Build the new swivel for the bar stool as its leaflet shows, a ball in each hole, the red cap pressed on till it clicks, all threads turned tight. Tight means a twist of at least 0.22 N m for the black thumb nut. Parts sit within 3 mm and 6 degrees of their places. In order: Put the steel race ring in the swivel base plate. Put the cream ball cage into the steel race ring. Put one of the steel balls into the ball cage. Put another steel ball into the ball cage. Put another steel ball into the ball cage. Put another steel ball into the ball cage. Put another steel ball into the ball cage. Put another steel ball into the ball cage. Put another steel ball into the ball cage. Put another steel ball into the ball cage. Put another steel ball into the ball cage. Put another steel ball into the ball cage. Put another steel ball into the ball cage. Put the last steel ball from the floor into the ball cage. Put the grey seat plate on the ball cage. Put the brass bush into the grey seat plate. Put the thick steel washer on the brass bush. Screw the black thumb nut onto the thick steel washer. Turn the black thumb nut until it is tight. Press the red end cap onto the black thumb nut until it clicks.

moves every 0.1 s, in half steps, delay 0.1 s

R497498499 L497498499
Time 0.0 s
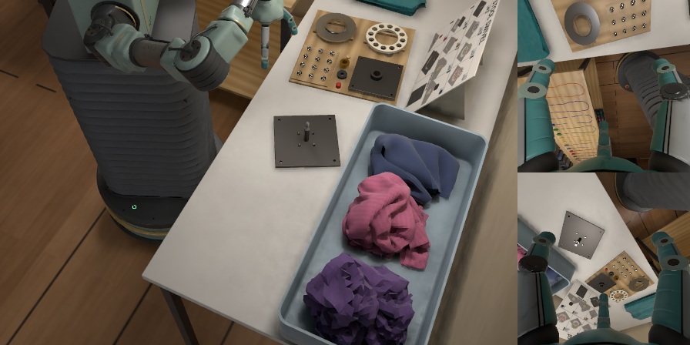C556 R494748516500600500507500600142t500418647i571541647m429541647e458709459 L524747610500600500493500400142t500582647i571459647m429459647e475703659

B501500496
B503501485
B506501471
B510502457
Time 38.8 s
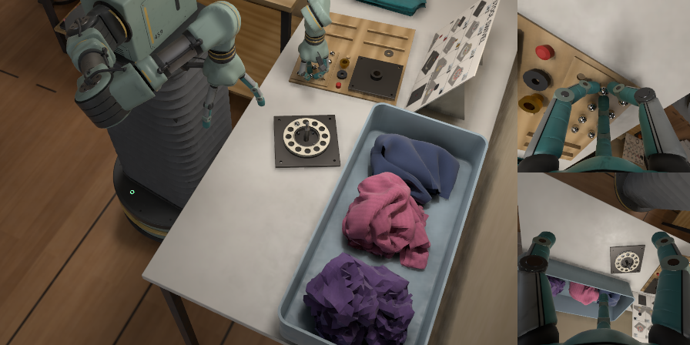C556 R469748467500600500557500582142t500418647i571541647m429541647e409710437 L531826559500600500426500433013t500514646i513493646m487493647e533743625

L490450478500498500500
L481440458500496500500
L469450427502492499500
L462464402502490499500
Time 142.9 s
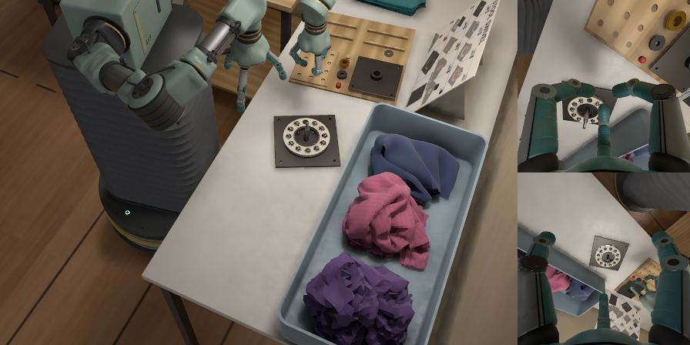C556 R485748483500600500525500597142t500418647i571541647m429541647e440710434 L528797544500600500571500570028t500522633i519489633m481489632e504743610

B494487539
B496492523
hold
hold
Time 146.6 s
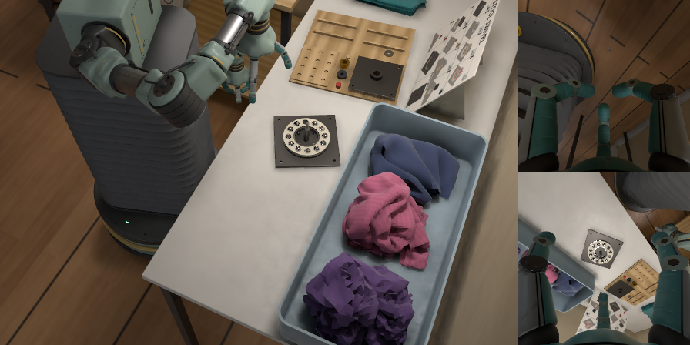C556 R488748488500600500517500599142t500418647i571541647m429541647e446710435 L468889590499600500582501557028t500522633i519489633m481489633e461798652

L476628526499508498500e464556472
L473626535499508498500
L470622545499508498500
L465612555500506500500
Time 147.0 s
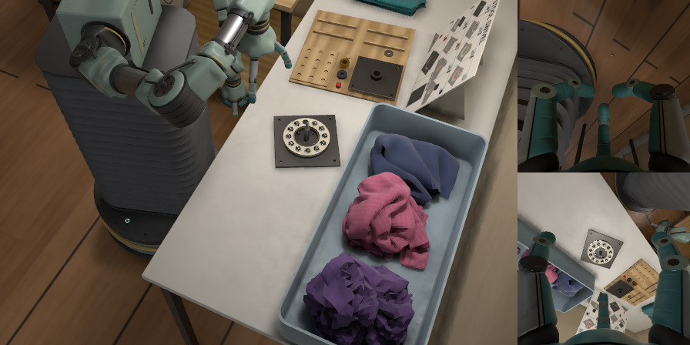C556 R488748488500600500517500599142t500418647i571541647m429541647e446710435 L464912595500600500585500553028t500522633i519489633m481489633e454808647

L457604568500506500500
L448592577499506498500
L437580582501508497500
L434560577501508497500e451520509
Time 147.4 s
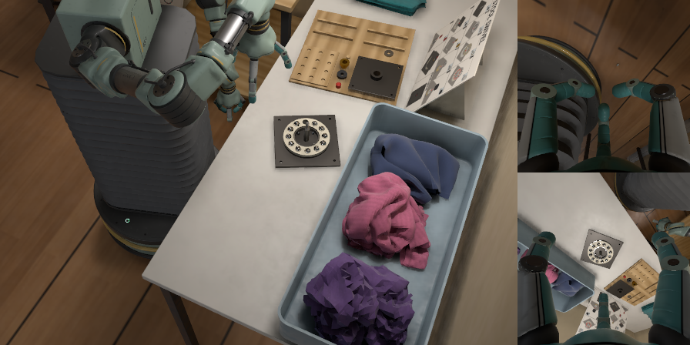C556 R488748488500600500517500599142t500418647i571541647m429541647e446710435 L457931607499600500587501549028t500522633i519489633m481489633e444815646

L437544567
L450526551500506500500
L463514535500506500500
L481506518
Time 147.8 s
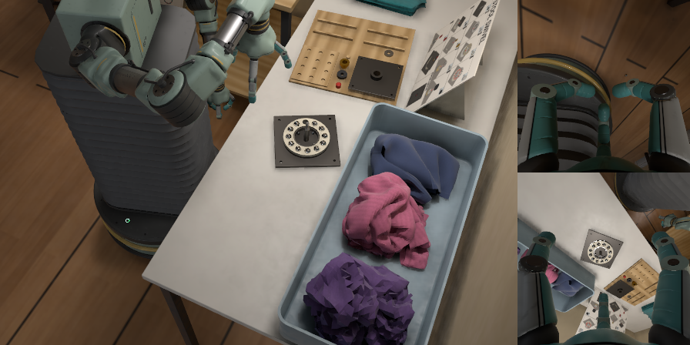C556 R488748488500600500517500599142t500418647i571541647m429541647e446710435 L446939618500600500589500546028t500522633i519489633m481489633e437817648

hold
hold
hold
hold
hold
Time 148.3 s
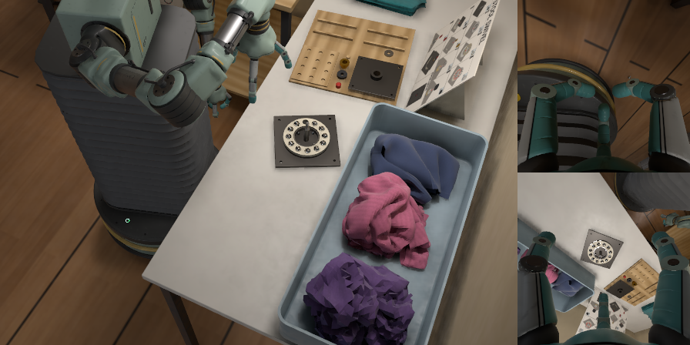C556 R488748488500600500517500599142t500418647i571541647m429541647e446710435 L445939620500600500590500544028t500522633i519489633m481489633e436817649

L501496497
L502498496
hold
hold
hold
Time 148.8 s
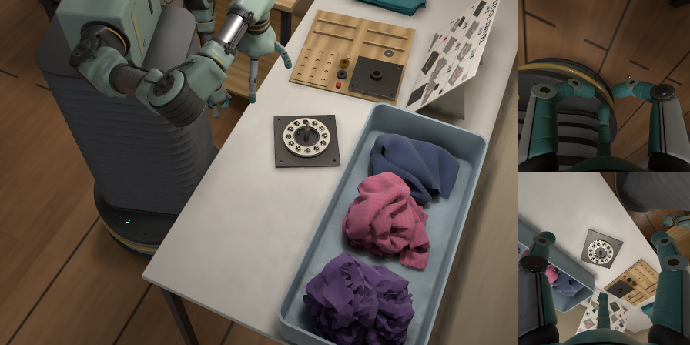C556 R488748488500600500517500599142t500418647i571541647m429541647e446710435 L445939619500600500590500544028t500522633i519489633m481489633e437817648

B500500499
B501500492
B502501480
B503501465
B504501452
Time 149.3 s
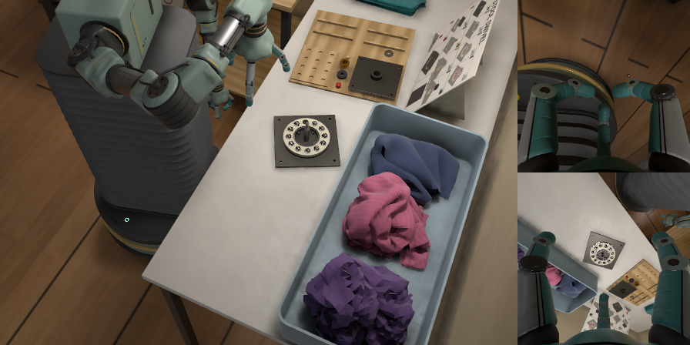C556 R485748483500600500522500597142t500418647i571541647m429541647e441710432 L450940616500600500592500539028t500522633i519489633m481489633e443817646

B505501441
B506502432
B507502427
B507502426
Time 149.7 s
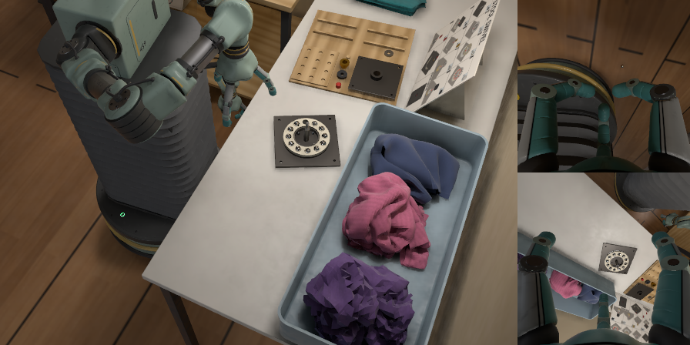C556 R473748465500600500541500591142t500418647i571541647m429541647e419710424 L463939603500600500598500521028t500522633i519489633m481489633e462817633

B506502427
B506502432
B506502440
B505501450
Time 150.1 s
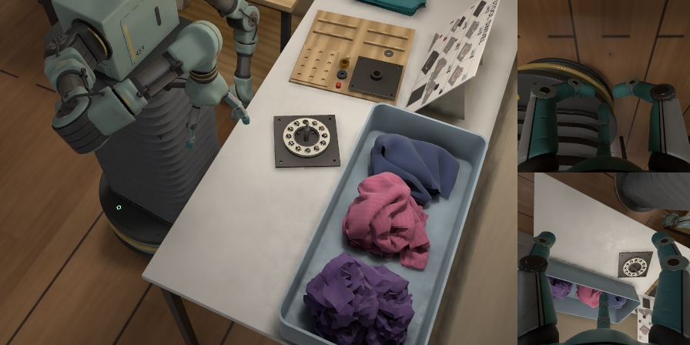C556 R456748450500600500558500581142t500418647i571541647m429541647e396710421 L475939587500600500600500501028t500522633i519489633m481489633e480817617

B503501463
B502500478
B500500491
hold
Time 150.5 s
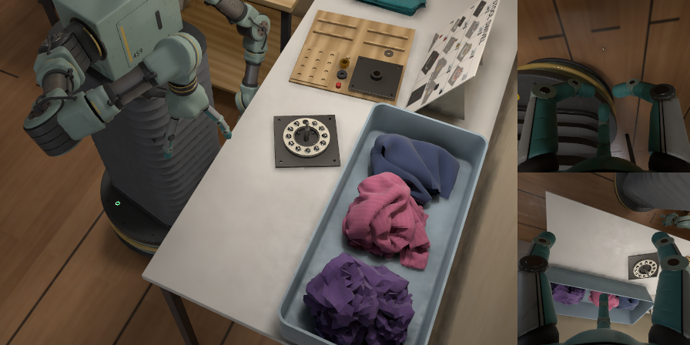C556 R449748445500600500564500577142t500418647i571541647m429541647e387710420 L478939580500600500600500493028t500522633i519489633m481489633e485817609

hold
hold
hold
hold
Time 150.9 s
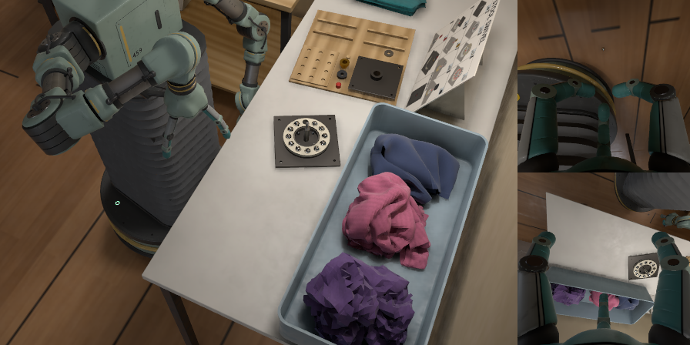C556 R449748445500600500564500577142t500418647i571541647m429541647e387710420 L478940580500600500600500493028t500522633i519489633m481489633e485817610

hold
hold
hold
R498504501 L498504501
R498512501e503514501 L498512501e501514497
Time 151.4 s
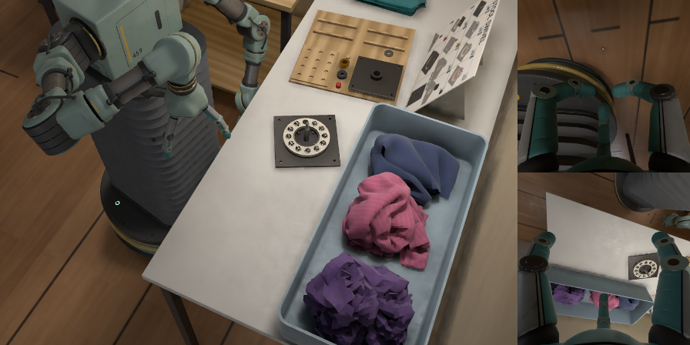C556 R449748445500600500564500577142t500418647i571541647m429541647e387710420 L478940580500600500600500493028t500522633i519489633m481489633e485817610

R498522501e503526501 L498522501e502524499
R497532499e501536502 L500532500e504536502
R498540501e503544501 L500540500e503544501
R498548501e503552501 L500548500e501550497
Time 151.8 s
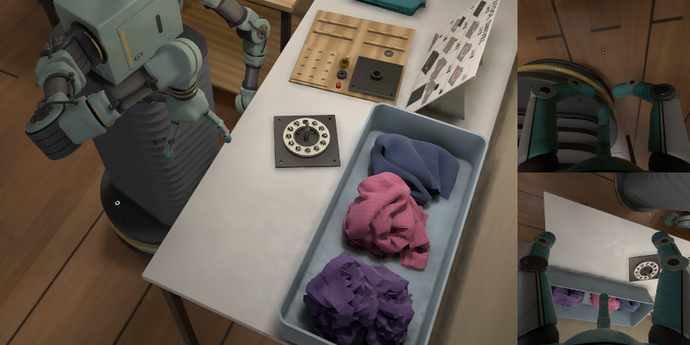C556 R449754445500600500564500577142t500418647i571541647m429541647e387715420 L478945580500600500600500493028t500522633i519489633m481489633e485823609

R497558502e503558498 L498556501e495556493
R497560502e502560496 L500560500e493558490
R498554501e502556499 L500554500e495554493
R498548501e503552501 L500548500e499550496
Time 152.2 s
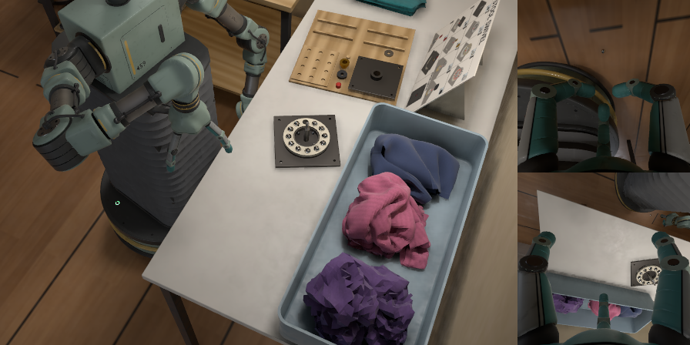C556 R449765445500600500564500577142t500418647i571541647m429541647e387725420 L478956580500600500600500494028t500522633i519489633m481489633e484833608

R498544501e501548502 L498544501e503548501
R498548501e503552501 L498548501e501552497
R498548501e501550502 L500548500e502552499
R498550501e503552501 L500550500e501552497
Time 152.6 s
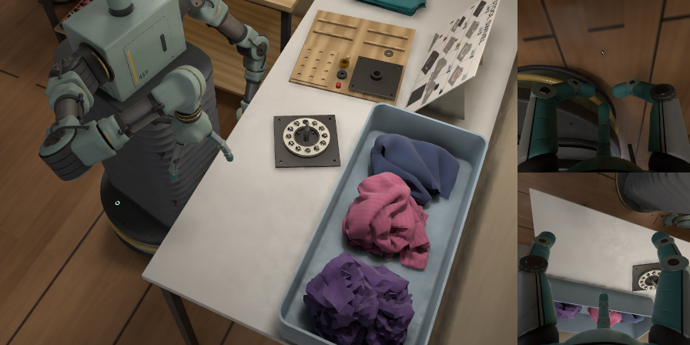C556 R449774445500600500564500577142t500418647i571541647m429541647e387734420 L478965580500600500600500493028t500522633i519489633m481489633e484841608

R497548499e501550502 L500548500e502550499
R497550502e502554499 L500550500e501552497
R497548502e503552501 L500548500e502552499
R498550501e503554501 L500550500e499554498
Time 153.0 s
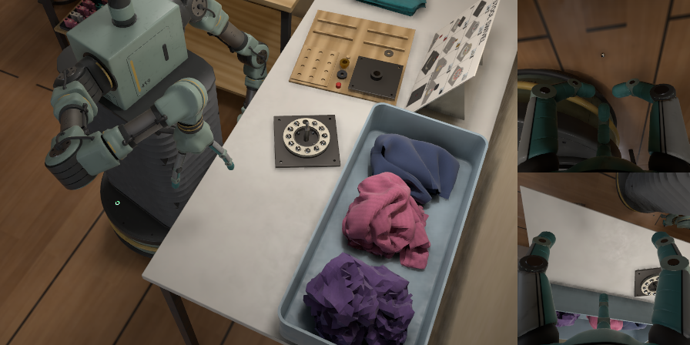C556 R449782445500600500564500577142t500418647i571541647m429541647e387741420 L478973580500600500600500494028t500522633i519489633m481489633e484848608

R498548501e503552501 L498548501e502552499
R498548501e503552501 L498548501e502550499
R498548501e503552501 L497548499e501552497
R498548501e503552501 L500548500e502550499
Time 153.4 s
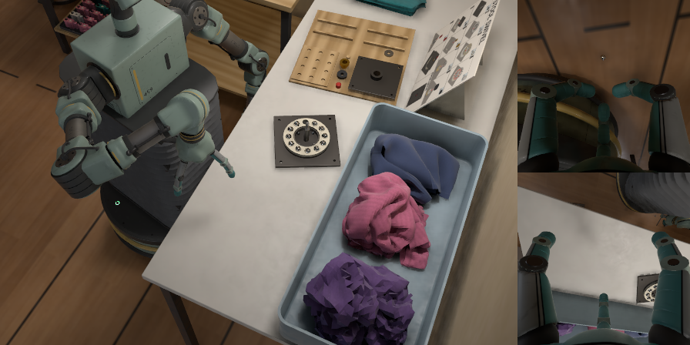C556 R449792445500600500564500577142t500418647i571541647m429541647e387752420 L478983580500600500600500493028t500522633i519489633m481489633e484860608

R498550501e503552501 L500550500e499552498
R498550501e502552499 L500550500e499552498
R497546499e501550502 L500546500e500550500
R497546499e501550502 L499546498e502550499
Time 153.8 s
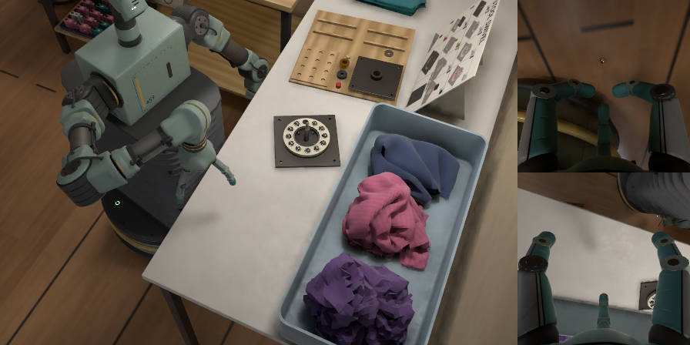C556 R449801445500600500564500577142t500418647i571541647m429541647e387761420 L478992580500600500600500493028t500522633i519489633m481489633e484869608

R497548499e503552501 L498548501e502550499
R498550501e503554501 L500550500e501552497
R498548501e503552501 L500548500e502552499
R498550501e503552501 L500550500e501552497
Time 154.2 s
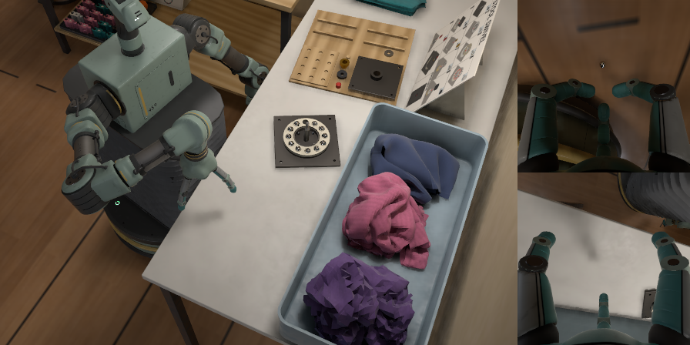C556 R449810445500600500564500577142t500418647i571541647m429541647e387771420 L478999580500600500600500493028t500522633i519489633m481489633e484878608

R498548501e503552501 L500548500e500552500
R498546501e503550501 L500546500e501550502
R498540501e502546503 L498540501e505546504
R498532501e502538503 L498532501e509538506
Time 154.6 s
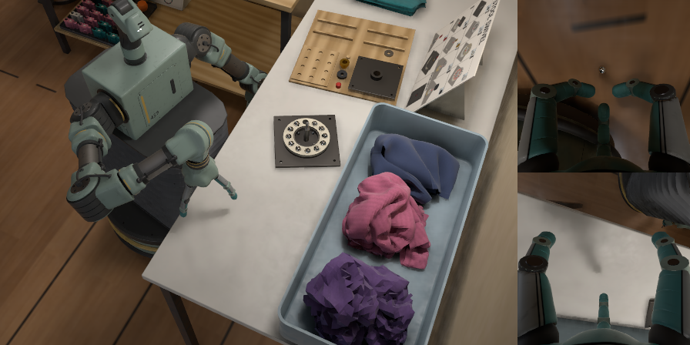C556 R449818445500600500564500577142t500418647i571541647m429541647e387779420 L478999580500600500600500494028t500522633i519489633m481489633e484887609

R498522501e502528503 L500522500e508528504
R498512501 L500512500
hold
hold
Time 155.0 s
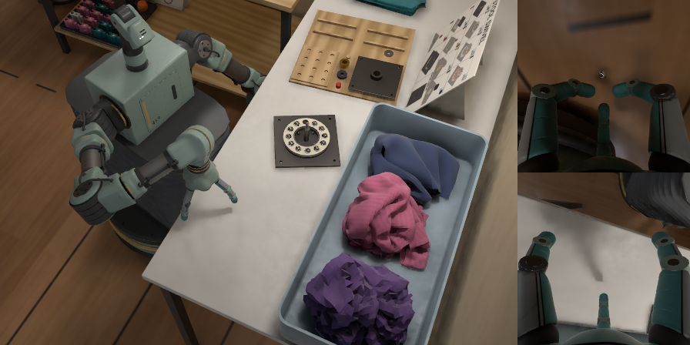C556 R449821445500600500564500577142t500418647i571541647m429541647e387783421 L478999580500600500600500493028t500522633i519489633m481489633e485890610

hold
hold
L501508504
L501520509
R498498501 L505534514
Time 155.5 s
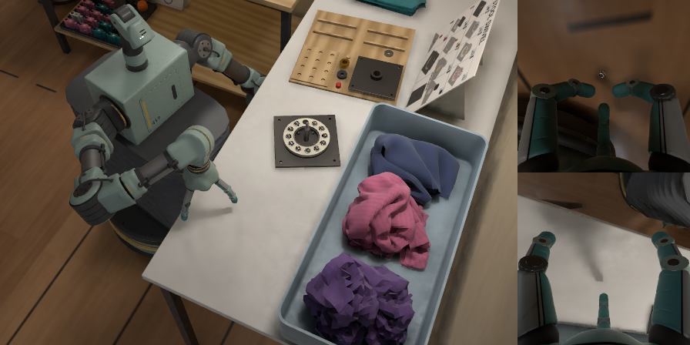C556 R449821445500600500564500577142t500418647i571541647m429541647e387783420 L478999581500600500600500494028t500522633i519489633m481489633e484891609

L505542514
L502538511
L500528507
L501514504
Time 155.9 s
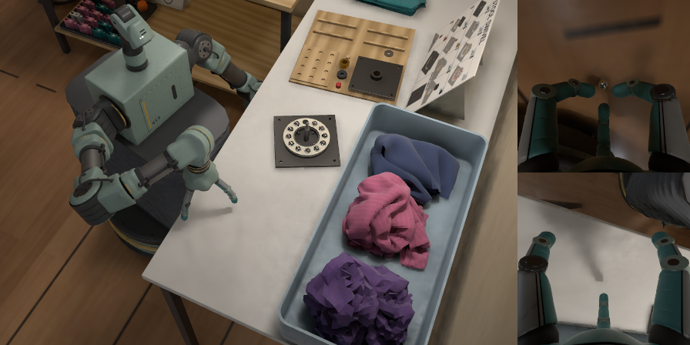C556 R449821445500600500564500577142t500418647i571541647m429541647e387783420 L479999583500600500600500494028t500522633i519489633m481489633e480895604

hold
L501500502
hold
hold
hold
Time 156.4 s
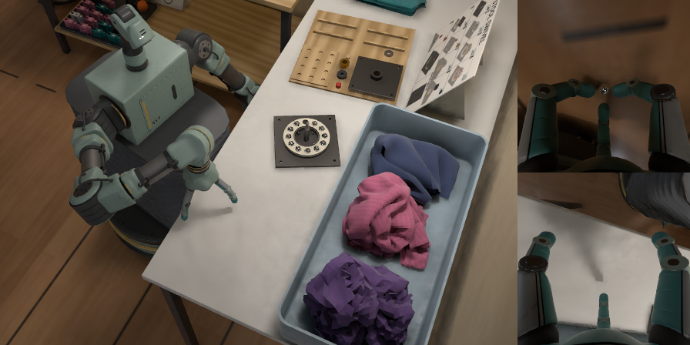C556 R449821445500600500564500577142t500418647i571541647m429541647e387783420 L479999583500600500600500493028t500522633i519489633m481489633e479896603

L500500500
L500504500
L500508500
L500510500
L500512500
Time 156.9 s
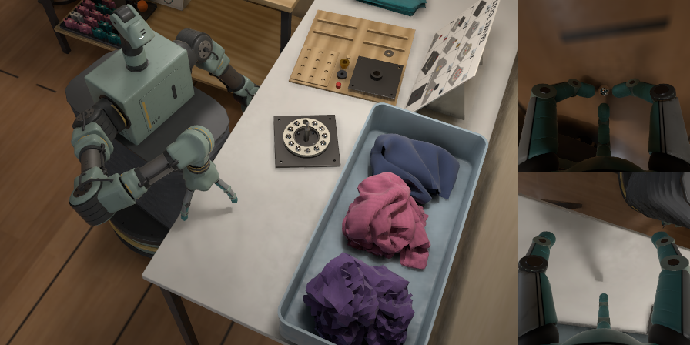C556 R449821445500600500564500577142t500418647i571541647m429541647e387783420 L479999583500600500600500494028t500522633i519489633m481489633e478897602

L501512502
L500512500
L500512500
L500510500
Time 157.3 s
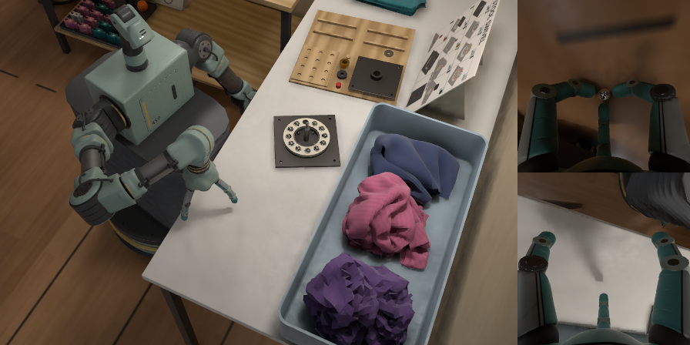C556 R449821445500600500564500577142t500418647i571541647m429541647e387783420 L479999583500600500600500494028t500522633i519489633m481489633e475898598

L499508498
L500506500
L500506500
L500506500
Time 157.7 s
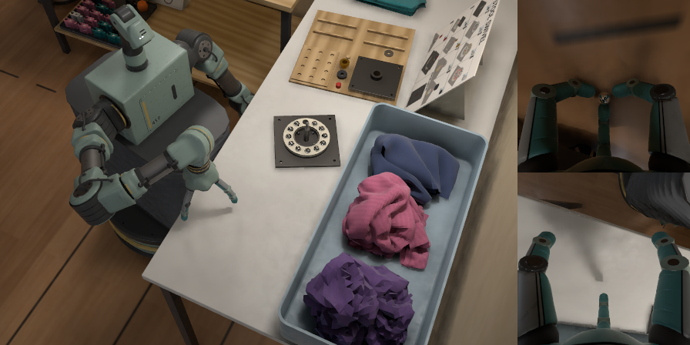C556 R449821445500600500564500577142t500418647i571541647m429541647e387783420 L479999583500600500600500493028t500522633i519489633m481489633e473900595

L500506500
L500496500t500501500
Lt500501501m499500501
hold
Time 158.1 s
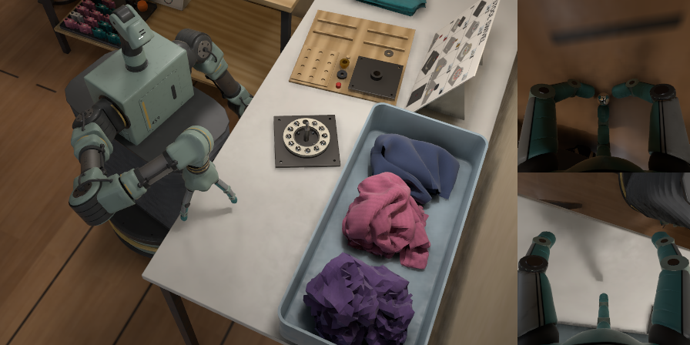C556 R449822445500600500564500577142t500418647i571541647m429541647e387783420 L479999583500600500600500493028t500522632i519488632m481489632e473900595

hold
hold
hold
Lt500495500i496503500m504502500
hold
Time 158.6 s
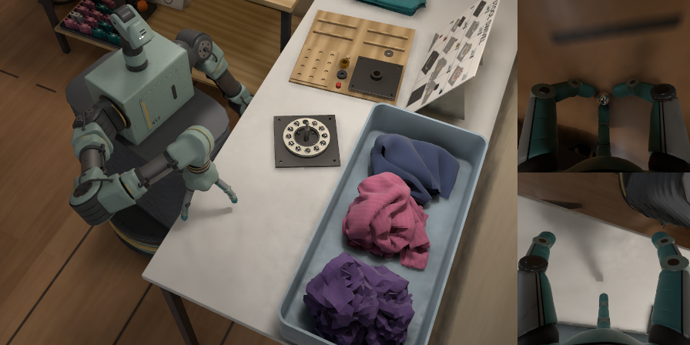C556 R449821445500600500564500577142t500418647i571541647m429541647e387783420 L479999583500600500600500493028t500522633i519489633m481489633e473900595

Li496503500
Lt500496500i495502500m504503500
Li495502500m504503500
Lt500497500i495502500m504503500
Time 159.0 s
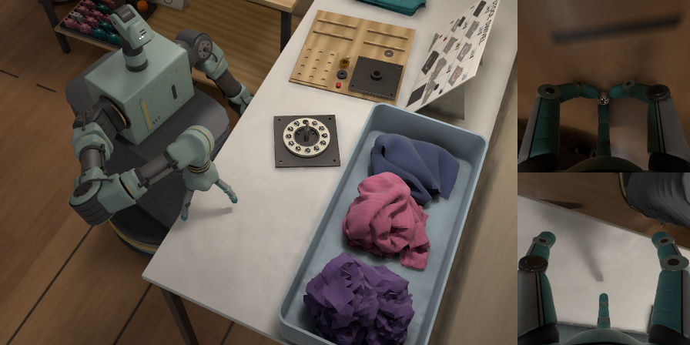C556 R449821445500600500564500577142t500418647i571541647m429541647e387783420 L479999583500600500600500493016t500516633i514492633m485492633e473900595

Li498501500m501500500
Lt500499499i498501498m503501498
Lt500497497i495503496m506503496
L498498501t500496497i494504495m507504495
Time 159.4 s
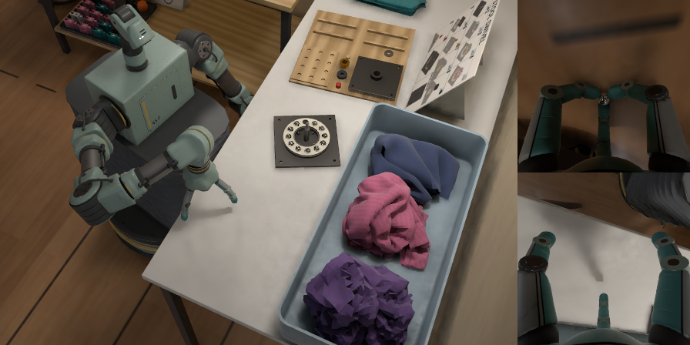C556 R449821445500600500564500577142t500418647i571541647m429541647e387783420 L479999583500600500600500494015t500515632i513493632m486492632e473900595

L498496501
L498492501t500497498m505503497
L498488501
L498480501
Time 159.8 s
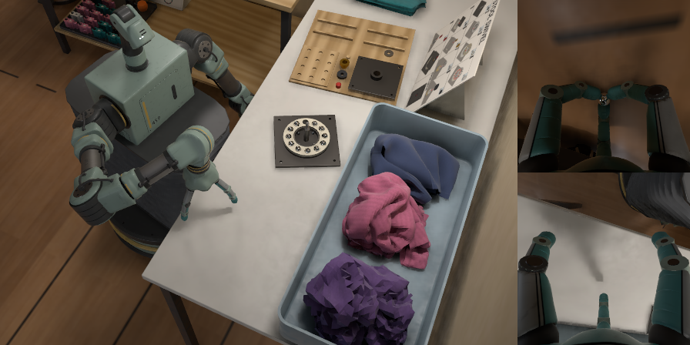C556 R449821445500600500564500577142t500418647i571541647m429541647e387783420 L479999583500600500600500493013t500515632i512493632m487493632e474899597

L500470500
L502458499
L502450499
L501444497
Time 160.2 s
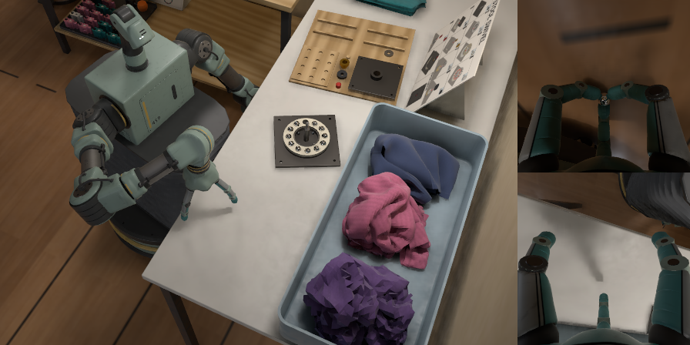C556 R449821445500600500564500577142t500418647i571541647m429541647e387783420 L479999583500600500600500493008t500513631i509495630m489494630e479895604

L500448500t500497499i496502499m504502498
L500454500
L500468500
Lt500498500i498501500m503501500
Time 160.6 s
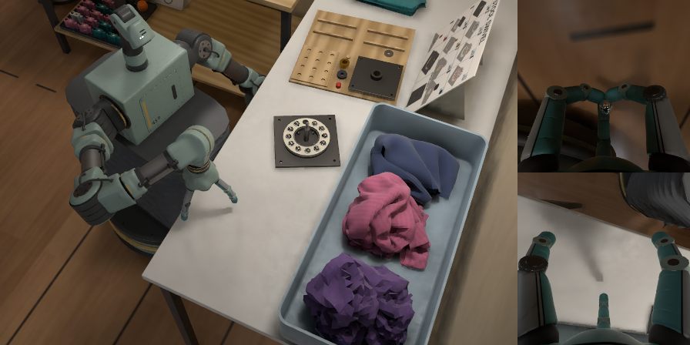C556 R449821445500600500564500577142t500418647i571541647m429541647e387783420 L479999583500600500600500494002t500511630i506497629m492496629e484890612

Lt500498500
Li497501499m503502499
Lt500498499m503502498
Lt500499502i500499503m500500502
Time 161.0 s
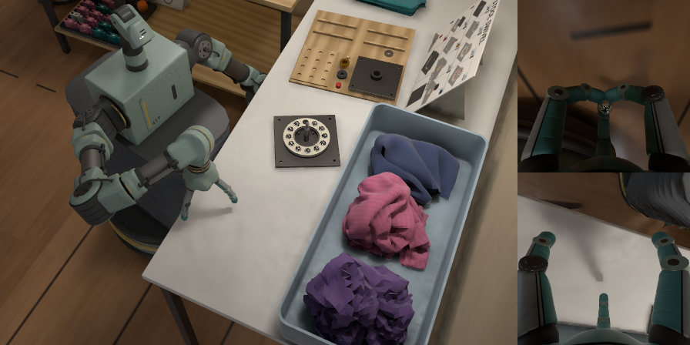C556 R449821445500600500564500577142t500418647i571541647m429541647e387783420 L479999583500600500600500494000t500510630i506497630m493496630e485890612

Lt500498502i499500503m502501502
Lt500497502i498501503m502501502
Lt500496501i497502501m504502501
Lt500499499i499501499m501500499
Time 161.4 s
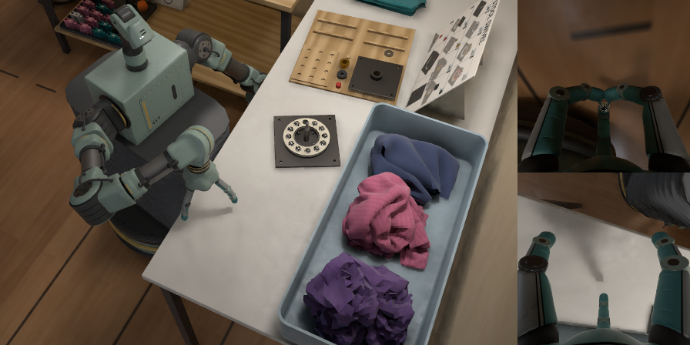C556 R449821445500600500564500577142t500418647i571541647m429541647e387783420 L479999583500600500600500494000t500508634i506497634m493496634e485890612

L500504500t500496497i495503496m505503496
L500514500t500494495i492505493m508505493
L498526501t500493496i491505494m509505494
L497536499
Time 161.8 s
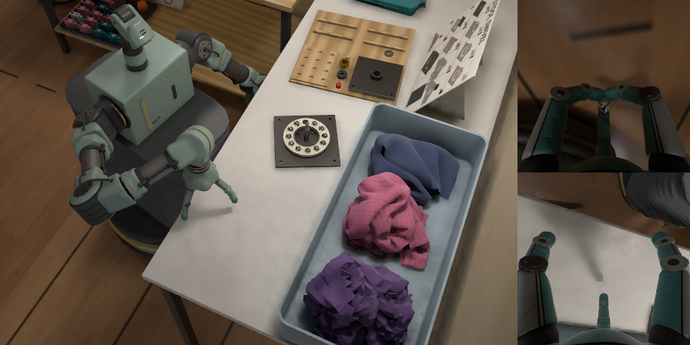C556 R449821445500600500564500577142t500418647i571541647m429541647e387783420 L479999583500600500600500493000t500508633i506497633m493496633e483891610

L498542501
L499544498
L498540501
L500532500
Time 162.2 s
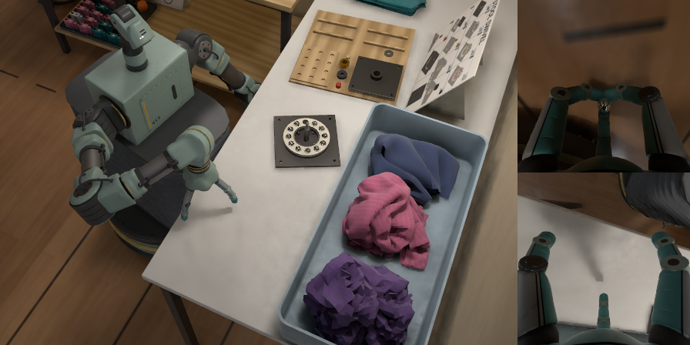C556 R449821445500600500564500577142t500418647i571541647m429541647e387783420 L479999583500600500600500494000t500508634i506497634m493496634e477896603

L500524500
L502516499e486512466
hold
hold
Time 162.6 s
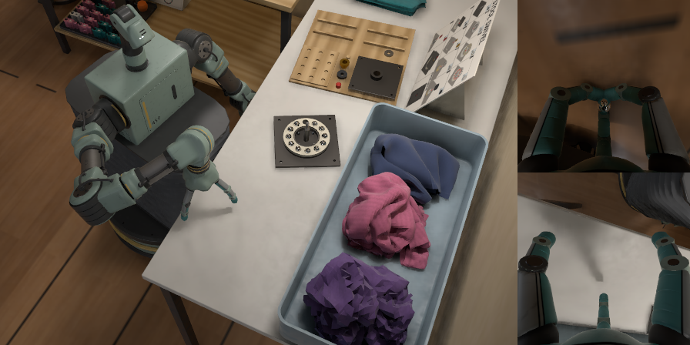C556 R449821445500600500564500577142t500418647i571541647m429541647e387783420 L479999583500600500600500493000t500508634i506497634m493496634e474899597

hold
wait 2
Lt500498497i496502496m504502496
Lt500506499i505497498m496497498
Lt500512501i510494499m491494499
